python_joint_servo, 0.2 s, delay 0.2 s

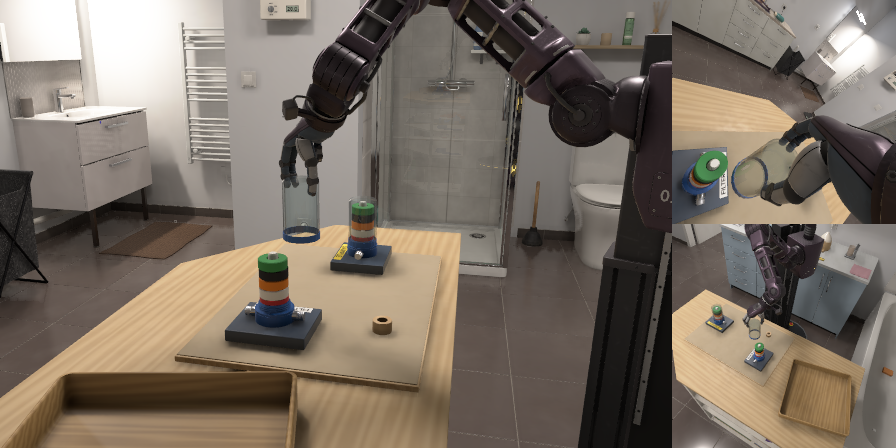R joints 0 135 -34 111 -87 69 -54, 275 -540 1069, -1 0 -100, -41 -91 0, 52, tips 13 7 104, 20 72 105, 5 72 105, -8 35 48, -18 34 43. Torso joints 680. Base. Camera 1010 12 1282, -80 -53 -29, -55 83 0
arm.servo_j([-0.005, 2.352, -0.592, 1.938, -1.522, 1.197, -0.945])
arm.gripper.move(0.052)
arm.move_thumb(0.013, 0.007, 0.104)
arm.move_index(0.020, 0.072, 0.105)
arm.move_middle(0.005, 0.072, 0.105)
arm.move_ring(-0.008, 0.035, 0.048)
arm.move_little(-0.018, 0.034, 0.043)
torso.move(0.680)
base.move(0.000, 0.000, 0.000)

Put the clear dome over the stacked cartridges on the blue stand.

arm.servo_j([-0.101, 2.306, -0.437, 1.792, -1.550, 1.173, -1.147])
arm.gripper.move(0.037)
arm.move_thumb(0.014, 0.032, 0.101)
arm.move_index(0.019, 0.060, 0.104)
arm.move_middle(0.005, 0.059, 0.103)
